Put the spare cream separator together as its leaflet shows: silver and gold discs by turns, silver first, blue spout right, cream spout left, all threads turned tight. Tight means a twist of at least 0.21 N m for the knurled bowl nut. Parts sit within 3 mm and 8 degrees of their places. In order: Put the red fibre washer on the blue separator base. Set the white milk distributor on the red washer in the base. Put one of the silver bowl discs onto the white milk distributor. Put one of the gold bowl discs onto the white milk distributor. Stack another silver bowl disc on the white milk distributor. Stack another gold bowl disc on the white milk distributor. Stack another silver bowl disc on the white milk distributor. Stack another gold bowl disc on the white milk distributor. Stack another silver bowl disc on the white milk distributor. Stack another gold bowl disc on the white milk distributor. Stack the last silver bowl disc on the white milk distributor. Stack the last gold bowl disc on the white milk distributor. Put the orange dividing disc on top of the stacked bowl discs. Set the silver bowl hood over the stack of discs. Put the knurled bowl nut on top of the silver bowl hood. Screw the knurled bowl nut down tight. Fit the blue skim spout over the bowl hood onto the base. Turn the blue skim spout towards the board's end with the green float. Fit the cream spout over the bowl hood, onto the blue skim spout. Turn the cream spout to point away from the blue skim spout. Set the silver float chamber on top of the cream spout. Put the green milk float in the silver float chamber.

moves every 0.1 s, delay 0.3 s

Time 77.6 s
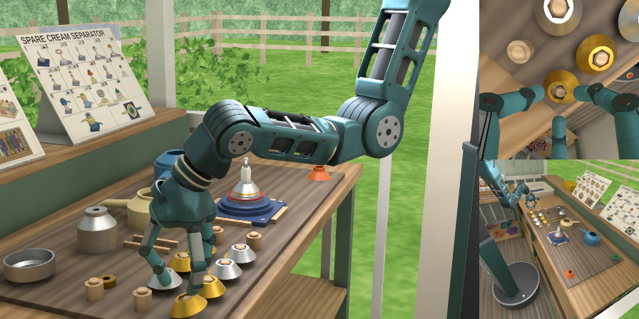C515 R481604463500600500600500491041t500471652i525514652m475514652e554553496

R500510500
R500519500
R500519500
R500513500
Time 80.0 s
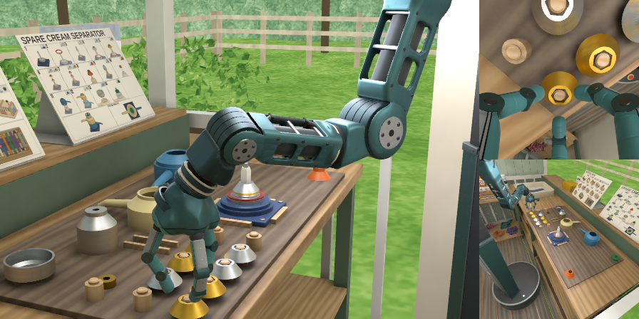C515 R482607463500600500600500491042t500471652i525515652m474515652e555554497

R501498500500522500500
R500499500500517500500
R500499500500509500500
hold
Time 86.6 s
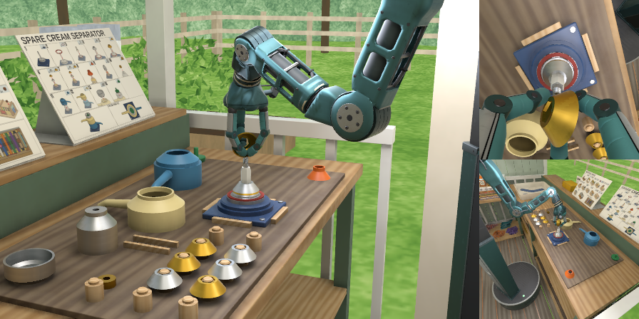C515 R505584582500600499524499403009t500479653i509505652m494504651e557554529

R500497500
R500492500
R497489498502499500500
R494489494504497501500
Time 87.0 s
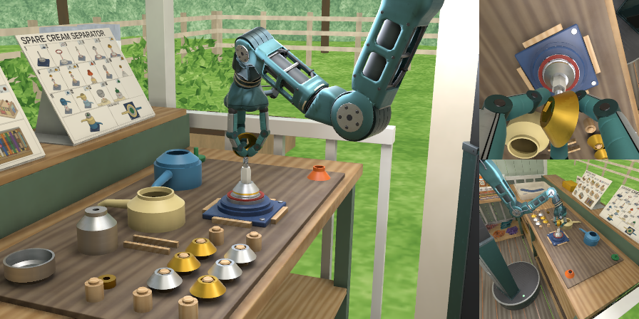C515 R505584582500600500523500403009t500479653i509505652m494504651e557554529

R489492488507494502500
R484496482510491503500
R481499479512489504500
R480500478512488504500
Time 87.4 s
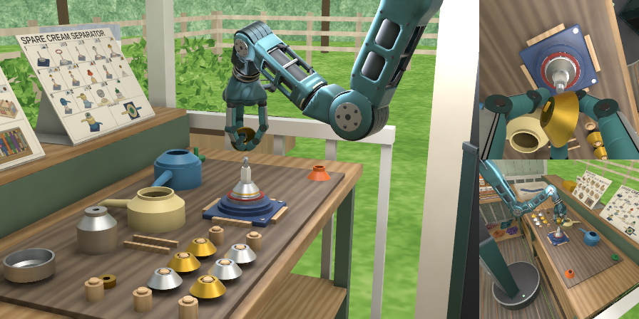C515 R504580581500600503525503403009t500479653i509505652m494504651e556554529

R480502479511488505500
R480504479511488506500
R480507479511489506500
R480509479510488506500
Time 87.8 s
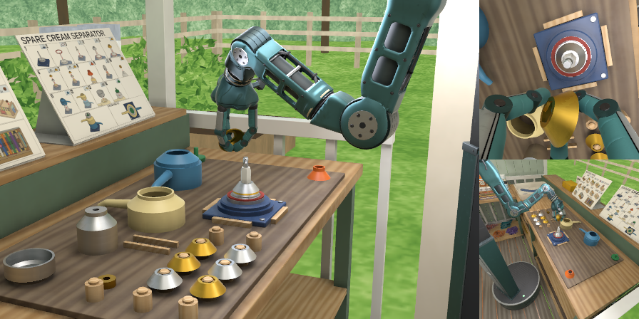C515 R496579573493598519539520410009t500479653i509505652m494504651e560556521

R479511478510488507500
R479512478509488508500
R479514478509488508500
R479515479509488508500
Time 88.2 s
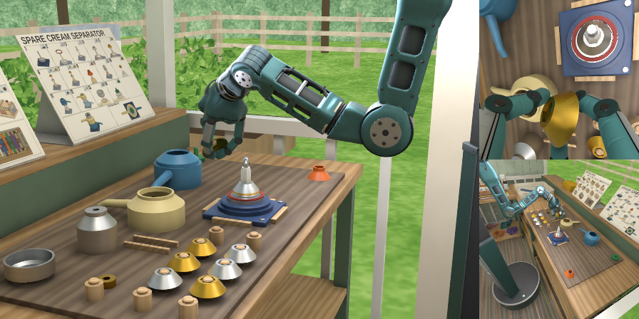C515 R487581564480593532552538423009t500479653i509505652m494504651e567558516

R479516479508487508500
R478517478507487508500
R477518477507487508500
R477520477506486509500
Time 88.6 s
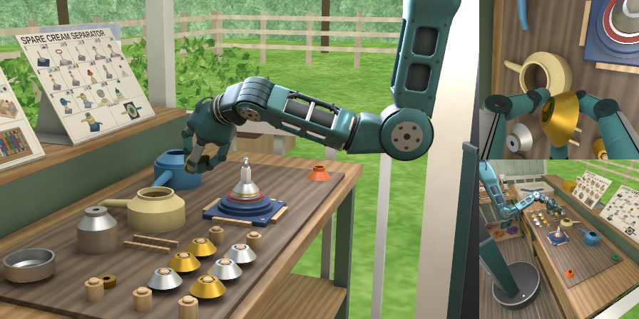C515 R478587554463584539559554439009t500479653i509505652m494504651e574558513

R477521477505486508500
R477522477504486507500
R477522478502487505500
R479522480500488502500
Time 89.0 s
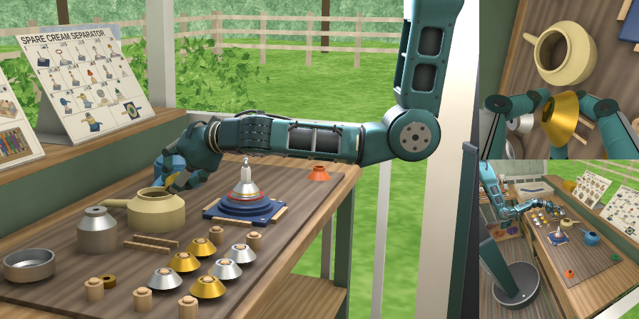C515 R467595544445575538561567458009t500479653i509505652m494504651e576559512

R485520486500492501500
R494519494500496501500
R499517499
R500516501
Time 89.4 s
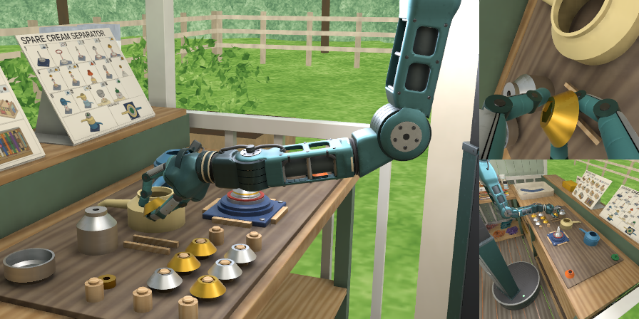C515 R458604534434569529564572473009t500479653i509505652m494504651e570558512

R500511500
R500505500
hold
hold
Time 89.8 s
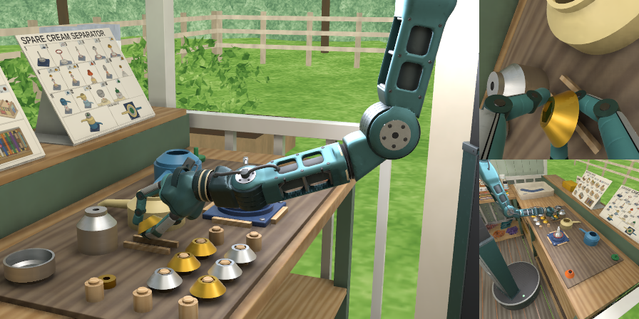C515 R456612533432569527564573475009t500479653i509505652m494504651e566558512

hold
R503500499
R506501498
R507501498
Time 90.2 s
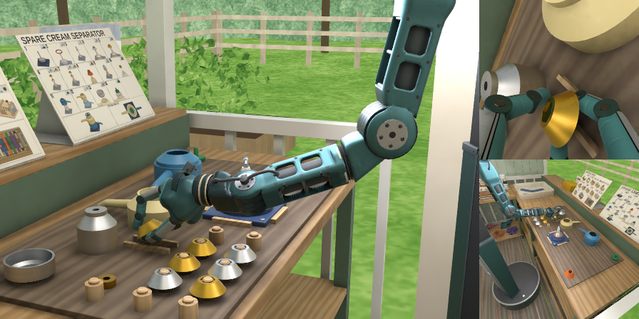C515 R456614533432569527564573475009t500479653i509505652m494504651e565557512

R507501498
hold
hold
R500500500
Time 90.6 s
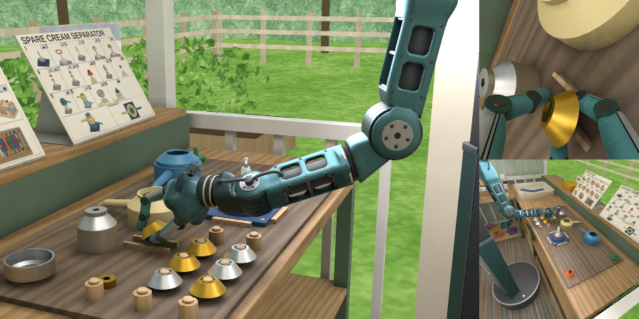C515 R458614532432569527564573475009t500479653i509505652m494504651e567558512

hold
Rt500502499
R500499500t500493501i508505502m490506503
Rt500477501i526515502m471517503
R500498500t500467500i538522501m460523501
R501499500t500472499i537522499m463521499
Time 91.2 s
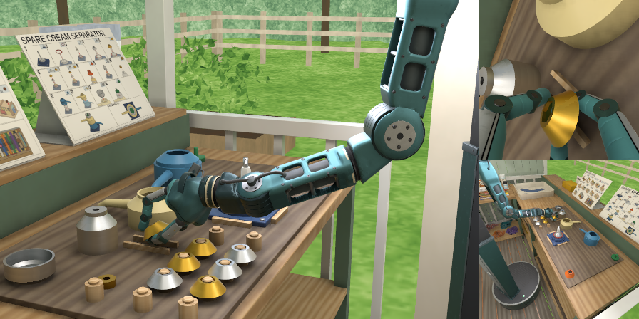C515 R459614532432569527564573475009t500479653i509505652m494504651e568558512

Ri534520497m467519497
R499499500i513507498m484509498
Rm494504499
R501500500m498501500
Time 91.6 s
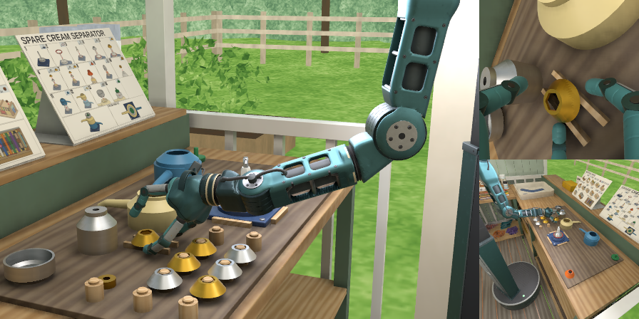C515 R459613532432569527564573475084t500447653i542525653m458524653e569558512

R501499500
R500499500m499500501
Ri499500501m501499501
R499499500i498499501m502499501
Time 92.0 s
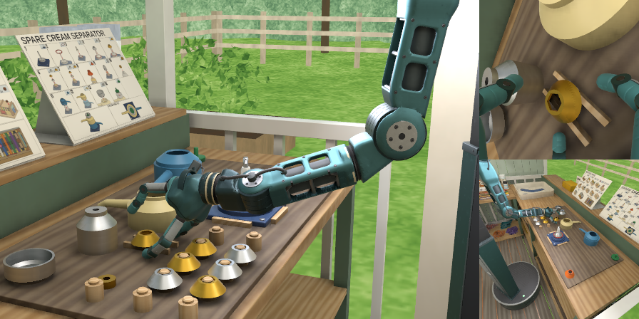C515 R459613532432569527564573475099t500444653i550529652m449529652e569558512

hold
Rm502499500
R500499500
hold
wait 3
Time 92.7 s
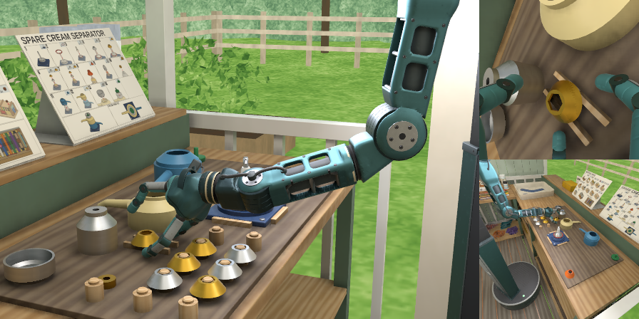C515 R459612532432569527564573475096t500444653i549528653m451528652e569558512

hold
hold
R500499500
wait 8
R500499500
hold
hold
hold
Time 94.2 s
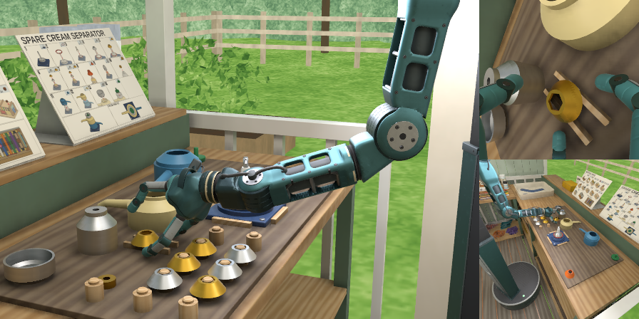C515 R459612532432569527564573475096t500444653i549528653m451528652e570558512

hold
R500488500t500504500i496498500m505497500
R500477500500500499500t500510500i491495500m510494500
R500479501498501495500t500511500i490494500m510494500
R499486501497501492500t500504500i495497500m505497500
R497488501496501491500t500518496i477487494m523487494
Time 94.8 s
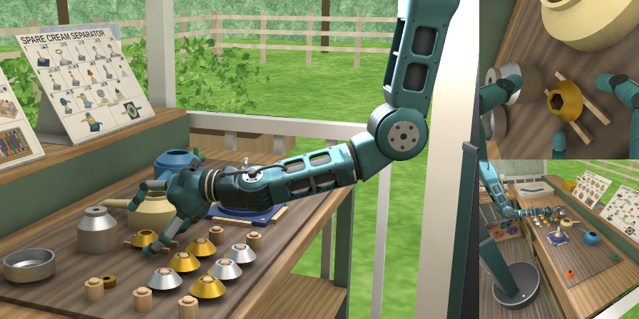C515 R459610532432569527564573475095t500444653i549528653m452528652e571558512

R496492500495501489500t500503500i497498500m502499500
R496497500494501485500t500515497i482490495m517490495
R496501500493501483500t500494502i508505502m491505502
R496503500491501480500t500495501
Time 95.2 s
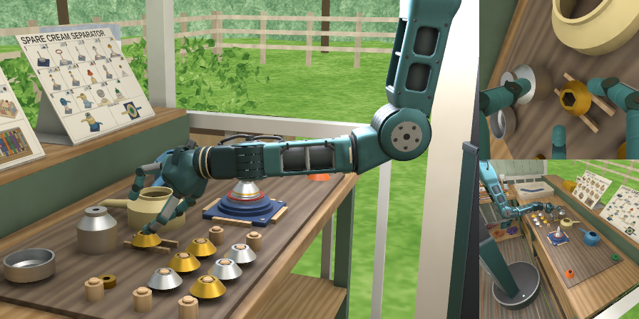C515 R459602532440576525570565471070t500456652i537522652m463521652e571558512

R495505500489501477500
R494506499489501477500m495503501
R494506500489501478500
R495505501491501481500
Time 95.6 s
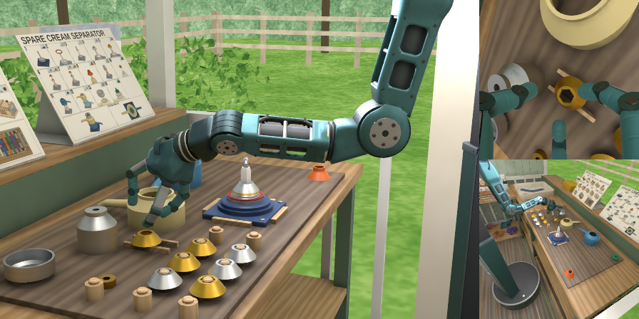C515 R458603532461590517583543464060t500460652i533519652m468519651e561556513

R496504501493501485500
R499502500496501491500
hold
hold
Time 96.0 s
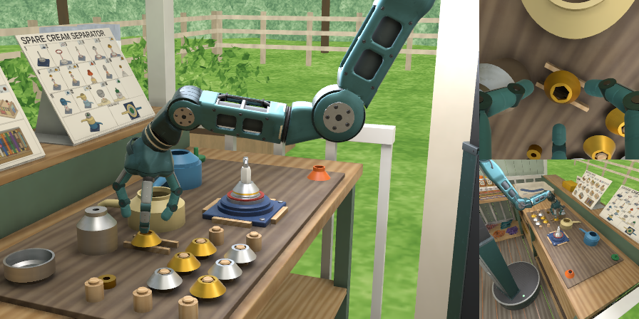C515 R456605532492600504591509459069t500457652i537521652m463521652e542550516

hold
R500510500
R499520500
R499521500
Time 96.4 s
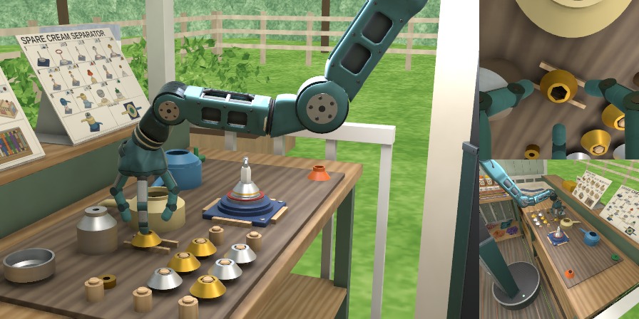C515 R456606532500600500591500458069t500457652i537522652m463521652e537547517

R500517500
R500513500
R500510500
hold
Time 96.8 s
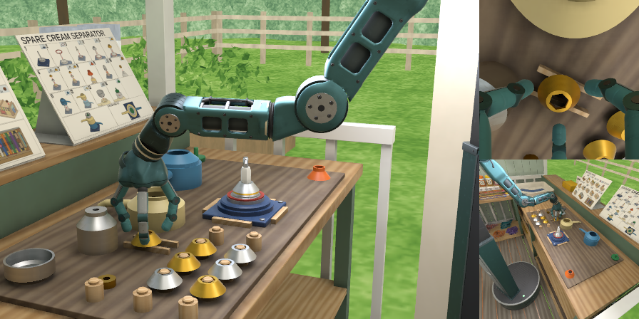C515 R456612532500600500591500458069t500457652i537522652m463521652e537547517

hold
hold
Rt500505500i496498500m504498500
hold
